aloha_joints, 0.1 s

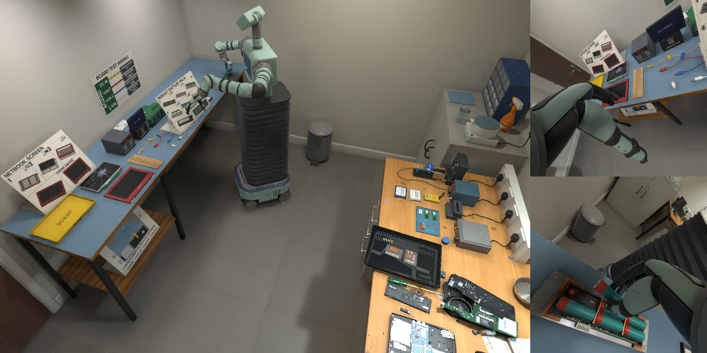R joints -31 64 23 76 128 -129 -117, 96 -642 81, 13 -12 -98, -64 75 -17, 14, tips 12 26 105, 20 52 105, 5 53 105. L joints 64 90 -53 113 97 -76 66, 478 342 344, 0 0 -100, -100 0 0, 81, tips 13 10 103, 18 -89 104, 3 -89 105. Torso joints 375. Base. Camera 555 2055 1413, -20 -69 -70, -96 29 -2
[1.114, 1.570, -0.927, 1.974, 1.685, -1.321, 1.155, 1.00, 0.013, 0.010, 0.103, 0.018, -0.089, 0.104, 0.003, -0.089, 0.105, -0.535, 1.126, 0.409, 1.321, 2.231, -2.247, -2.049, 0.17, 0.012, 0.026, 0.105, 0.020, 0.052, 0.105, 0.005, 0.053, 0.105, 0.375, 0.000, 0.000, 0.000]

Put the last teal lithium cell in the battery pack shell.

[1.114, 1.570, -0.927, 1.973, 1.685, -1.321, 1.155, 1.00, 0.013, 0.010, 0.103, 0.018, -0.089, 0.104, 0.003, -0.089, 0.105, -0.475, 1.047, 0.431, 1.260, 2.013, -2.262, -2.303, 0.00, 0.013, 0.035, 0.102, 0.019, 0.046, 0.104, 0.005, 0.049, 0.104, 0.375, 0.000, 0.000, 0.000]
